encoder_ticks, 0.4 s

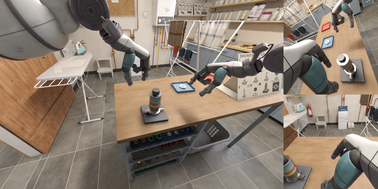R joints 112 86 -67 124 -83 50 -132, 634 -297 1033, -2 57 -82, 100 4 0, 49, tips 22 10 153, 22 105 155, 8 54 93. L joints 137 43 -80 119 94 -68 22, 619 -5 1091, 0 1 -100, -55 84 1, 30, tips 22 -23 153, 22 -93 155, 8 -54 93. Torso joints 322. Base. Camera 253 -4 1286, 80 -4 -60, -5 -100 0
3319,3024,1288,3456,1099,2622,541,49,22,10,153,22,105,155,8,54,93,3610,2542,1133,3402,3116,1280,2304,30,22,-23,153,22,-93,155,8,-54,93,322,0,0,2048

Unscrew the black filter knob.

3319,3024,1287,3457,1098,2621,542,49,22,11,153,22,105,154,8,54,93,3575,2434,1141,3322,3173,1310,2144,31,22,-23,153,22,-94,155,8,-54,94,323,0,0,2048
